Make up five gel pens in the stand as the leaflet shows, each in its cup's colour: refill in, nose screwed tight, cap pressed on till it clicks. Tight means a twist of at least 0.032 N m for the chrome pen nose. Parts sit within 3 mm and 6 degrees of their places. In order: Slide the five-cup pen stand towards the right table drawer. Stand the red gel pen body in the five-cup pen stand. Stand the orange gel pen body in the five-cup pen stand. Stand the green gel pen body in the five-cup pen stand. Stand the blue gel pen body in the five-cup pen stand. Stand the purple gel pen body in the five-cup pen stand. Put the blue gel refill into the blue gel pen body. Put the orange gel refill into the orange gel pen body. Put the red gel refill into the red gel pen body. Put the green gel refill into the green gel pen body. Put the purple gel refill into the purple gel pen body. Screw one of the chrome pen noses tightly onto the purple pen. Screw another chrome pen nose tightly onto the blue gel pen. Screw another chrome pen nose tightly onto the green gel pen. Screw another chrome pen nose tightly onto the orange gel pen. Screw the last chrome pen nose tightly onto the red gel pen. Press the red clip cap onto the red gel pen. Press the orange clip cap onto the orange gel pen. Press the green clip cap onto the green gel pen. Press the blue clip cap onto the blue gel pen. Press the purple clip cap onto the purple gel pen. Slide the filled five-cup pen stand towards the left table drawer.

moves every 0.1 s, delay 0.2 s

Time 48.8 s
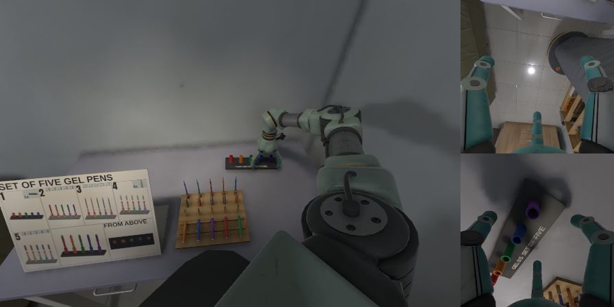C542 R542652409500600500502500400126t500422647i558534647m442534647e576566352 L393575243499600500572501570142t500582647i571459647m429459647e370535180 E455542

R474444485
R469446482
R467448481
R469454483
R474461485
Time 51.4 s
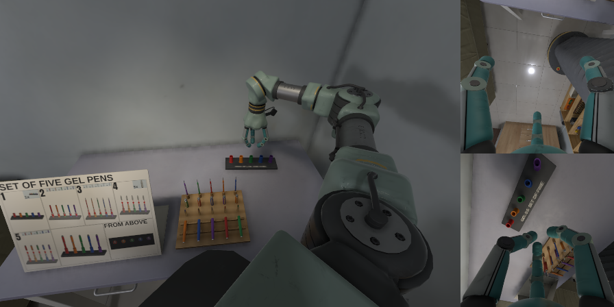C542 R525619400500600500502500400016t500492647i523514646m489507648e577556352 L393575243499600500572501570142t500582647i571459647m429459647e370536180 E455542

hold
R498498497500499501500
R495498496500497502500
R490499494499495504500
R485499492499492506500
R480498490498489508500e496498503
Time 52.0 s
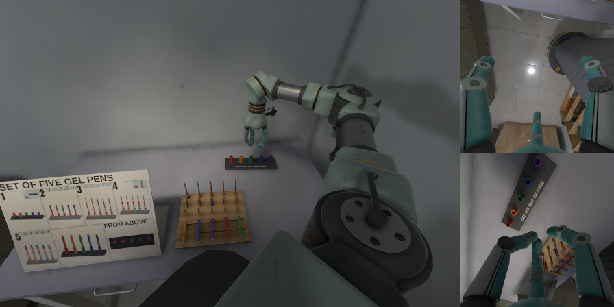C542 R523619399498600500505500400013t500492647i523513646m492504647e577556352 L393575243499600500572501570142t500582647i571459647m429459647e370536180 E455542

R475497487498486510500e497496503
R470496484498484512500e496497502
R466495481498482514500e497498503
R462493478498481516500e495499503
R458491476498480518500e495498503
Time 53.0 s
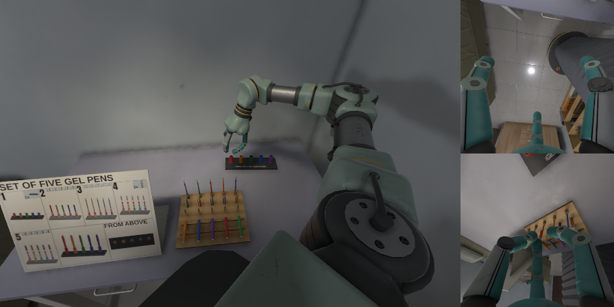C542 R494615384462591486550507414013t500492647i523513646m492504647e575554353 L393575243499600500572501570142t500582647i571459647m429459647e370536180 E455542

R451469464500483529500e495496502
R452466465501485530500e494497502
R454463466501488530500e494496502
R456461469501492530500e494495502
R459459473501495530500e495496502
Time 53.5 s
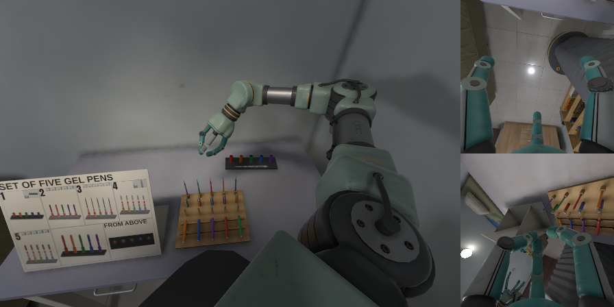C542 R473603369434570473563531429013t500492647i523513646m492504647e574552354 L393575243500600500572501570142t500582647i571459647m429459647e370535180 E455542

R463460478501499528500e494495502
R467462483502502526500e495496502
R471465488502506523500e494496502
R474469493502509520500e494496502
R478475497502511516500e494495502
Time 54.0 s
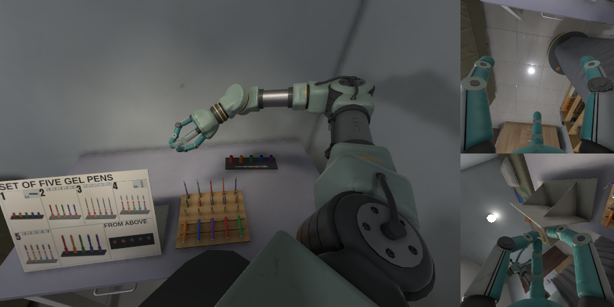C542 R455586360413540471548556433013t500492647i523513646m492504647e572550355 L393575243500600500572501570142t500582647i571459647m429459647e370535180 E455542

R482481501502513512500e494495502
R487488504502515507500e494496502
R491496506502516503500e496495501
R495503507503515499500
R499512507503515495500
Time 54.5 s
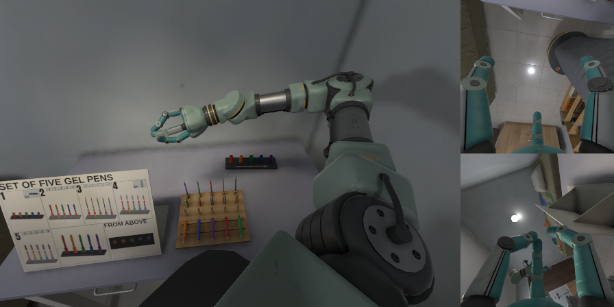C542 R446578361403523488525565429013t500492647i523514646m492504647e571548355 L393575243500600500572501570142t500582647i571459647m429459647e370535180 E455542

R503517506503514491500e497493501
R507521504503513488500e496495501
R511526501503511485500e496495501
R514529498503508484500e496495501
R517530495502506482500e495494501
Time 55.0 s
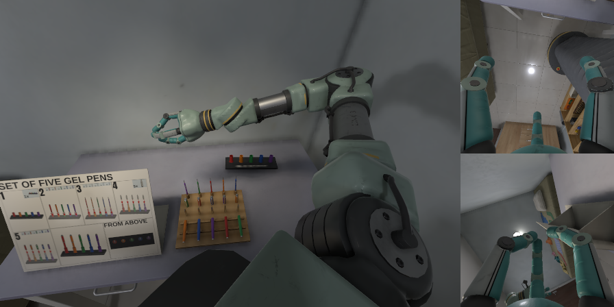C542 R447583364406533509516567427013t500492647i523514646m492504647e570545355 L393574243500600500572501570142t500582647i571459647m429459647e370535180 E455542

R519531493502505482500e495494501
R520530491502503481500e495494501
R521528490502502482500e495494501
R522526488501500482500e495495501
R521522488501500483500e495494501
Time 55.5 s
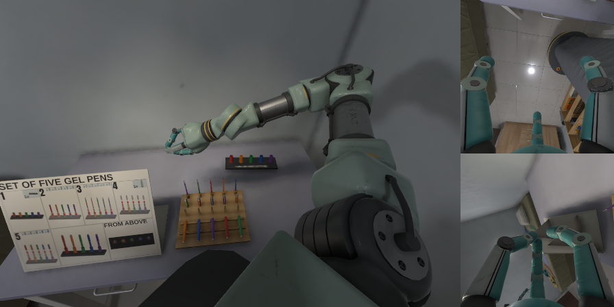C542 R454597363418555517527564428013t500492647i523514646m492504647e570543355 L393575243500600500572501570142t500582647i571459647m429459647e370535180 E455542

R520520488500499485500e496495501
R518517489500498487500e496496501
R516513489500498489500e497496501
R514510491500498491500e497497501
R511508493500499493500e497497501
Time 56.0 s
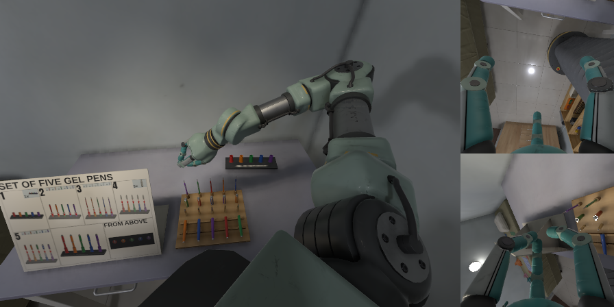C542 R463607358432571517541557429013t500492647i523514646m492504647e569542355 L393575243500600500572501570142t500582647i571459647m429459647e370535180 E455542

R507505495500499495500e497498501
hold
hold
hold
hold
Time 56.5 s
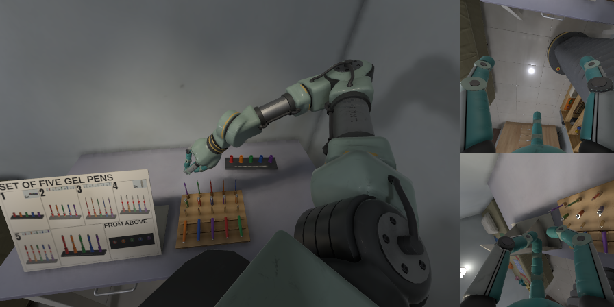C542 R467611356438577516547553429013t500492647i523514646m492504647e569541355 L393575243500600500572501570142t500582647i571459647m429459647e370535180 E455542

R506504494499500496500e497502502
R513511489498501492500e496505502
R522521481496502485500e495508504
R528529476494503480500e491514506
R533534471493504476500e486516508
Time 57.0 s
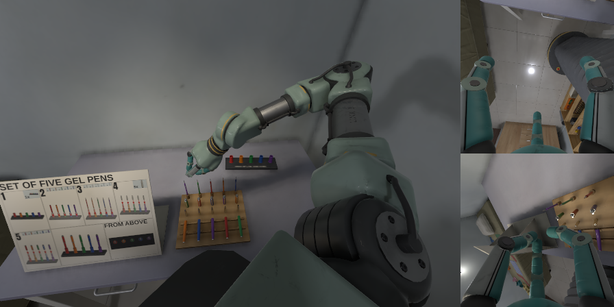C542 R470615353444582515550547428013t500492647i523514646m492504647e569543356 L393575243499600500572501570142t500582647i571459647m429459647e370535180 E455542

R536537468492504474500
R538539467492504473500e472511509
R538540468492504473500e468512509
R536539469492503474500
R533537472493503477500e468514508
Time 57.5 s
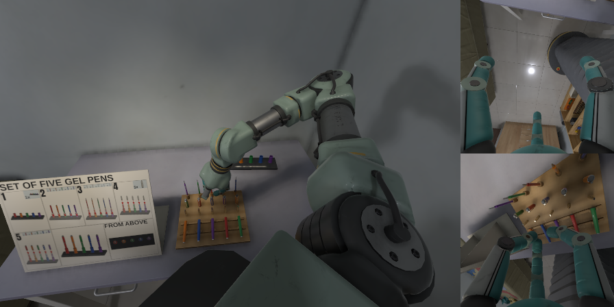C542 R486631340478597507558519421013t500492647i523514646m492504647e561549359 L393575243500600500572501570142t500582647i571459647m429459647e370535180 E455542

R524534480495502483500e475520506
R514529488e484522503 Le499501501
R506519495
R502509498
hold
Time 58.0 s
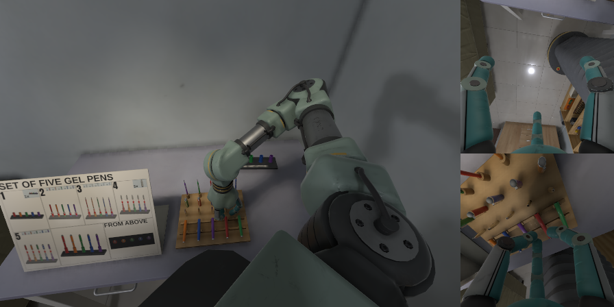C542 R495645332500600500558500419013t500492647i523514646m492504647e552556361 L393575243500600500572500570142t500582647i571459647m429459647e370536180 E455542

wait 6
R501499500
hold
hold
R501499499
hold
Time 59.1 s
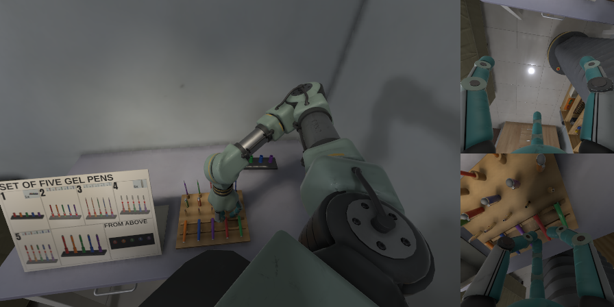C542 R495646333500600500558500419013t500492647i523514646m492504647e552557361 L393575243500600500572501570142t500582647i571459647m429459647e370536180 E455542

hold
R501507499
R500515499
R500526499
R500531498500501500500
R500530498
R500524499
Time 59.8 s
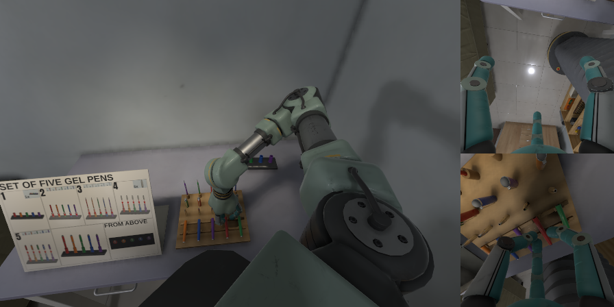C542 R495653333500600500558500418013t500492647i523514646m492504647e550561361 L393575243500600500572500570142t500582647i571459647m429459647e370536180 E455542

R500514499
hold
R501501499
hold
hold
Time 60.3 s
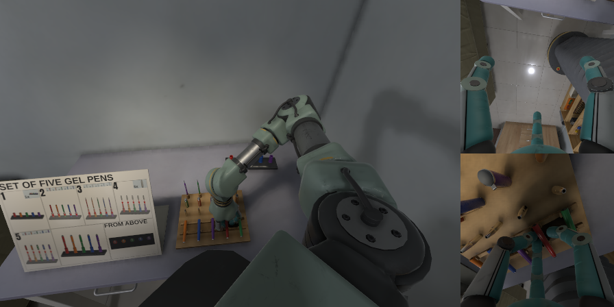C542 R495660332500600500557500418013t500492647i523514646m492504647e549565361 L393575243500600500572500570142t500582647i571459647m429459647e370536180 E455542

Ri491494501
hold
Ri490494500
Ri490494499
Rt500501499i486492496
Rt500502498i485492495
Rm502501500
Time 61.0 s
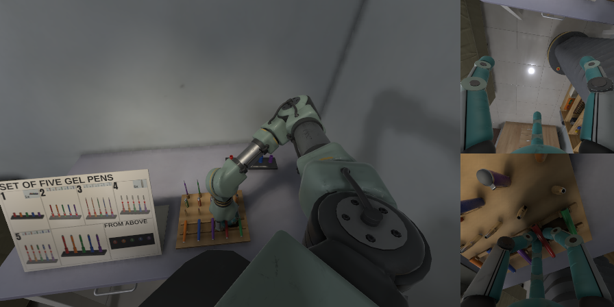C542 R495660332500600500557500418008t500491647i516509649m492504647e549565361 L393575243500600500572500570142t500582647i571459647m429459647e370536180 E455542

Rt500503497m503502499
Rt500504498m504502499
Rt500505499m505503499
hold
hold
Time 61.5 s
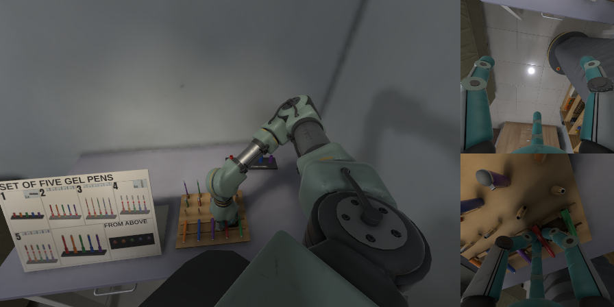C542 R495660332500600500557500418007t500491646i515509650m492504647e549565361 L393575243500600500572500570142t500582647i571459647m429459647e370536180 E455542

hold
hold
R501489498
R501478497
R500462497501500500500
R500451501502499501500
